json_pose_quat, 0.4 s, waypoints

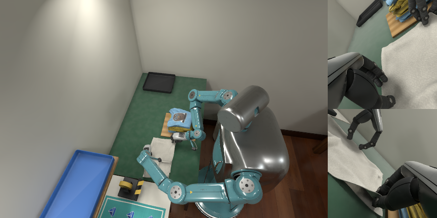R 406 -157 21, 37 -10 -93, 92 -11 38, 0, tips 15 38 126, 21 50 125, 4 48 126. L 564 -37 28, 0 0 -100, -22 98 0, 30, tips 15 -24 124, 21 -69 125, 4 -70 125. Base. Camera 356 466 1195, 10 -61 -78, -99 -9 -5
{"right": {"position": [0.406, -0.157, 0.021], "rotation": [0.160, 0.739, 0.646, 0.107], "gripper": 0.000, "thumb": [0.015, 0.038, 0.126], "index": [0.021, 0.050, 0.125], "middle": [0.004, 0.048, 0.126]}, "left": {"position": [0.564, -0.037, 0.028], "rotation": [0.002, -0.108, 0.994, -0.002], "gripper": 0.030, "thumb": [0.015, -0.024, 0.124], "index": [0.021, -0.069, 0.125], "middle": [0.004, -0.070, 0.125]}, "base": [0.000, 0.000, 0.000]}

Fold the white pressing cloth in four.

{"right": {"rotation": [0.165, 0.739, 0.644, 0.113], "thumb": [0.017, 0.059, 0.118], "index": [0.020, 0.037, 0.120], "middle": [0.005, 0.042, 0.123]}, "left": {"position": [0.557, -0.039, 0.019], "rotation": [0.001, -0.110, 0.994, -0.003], "thumb": [0.014, -0.024, 0.125], "index": [0.021, -0.069, 0.126]}}
